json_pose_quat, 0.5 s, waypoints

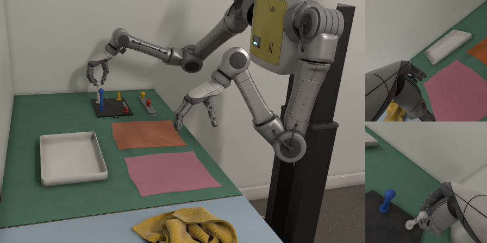R 650 -556 909, 0 0 -100, 100 1 0, 16, tips 16 34 134, 26 66 136, 6 66 135, -11 60 131. L 445 198 990, 0 0 -100, -100 0 0, 104, tips 9 10 133, 25 -112 135, 6 -113 135, -11 -113 131. Base. Camera 881 1317 1477, -31 -88 -37, -95 31 5
{"right": {"position": [0.650, -0.556, 0.909], "rotation": [0.001, -0.704, -0.710, 0.000], "gripper": 0.016, "thumb": [0.016, 0.034, 0.134], "index": [0.026, 0.066, 0.136], "middle": [0.006, 0.066, 0.135], "ring": [-0.011, 0.060, 0.131]}, "left": {"position": [0.445, 0.198, 0.990], "rotation": [0.000, 0.707, -0.707, -0.001], "gripper": 0.104, "thumb": [0.009, 0.010, 0.133], "index": [0.025, -0.112, 0.135], "middle": [0.006, -0.113, 0.135], "ring": [-0.011, -0.113, 0.131]}, "base": [0.000, 0.000, 0.000]}

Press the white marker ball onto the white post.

{"right": {"position": [0.649, -0.556, 0.890], "rotation": [0.002, -0.707, -0.707, -0.003], "gripper": 0.001, "thumb": [0.019, 0.065, 0.122], "index": [0.022, 0.046, 0.128], "middle": [0.006, 0.058, 0.131]}, "left": {"position": [0.445, 0.198, 0.989], "rotation": [-0.002, 0.707, -0.707, -0.002]}}
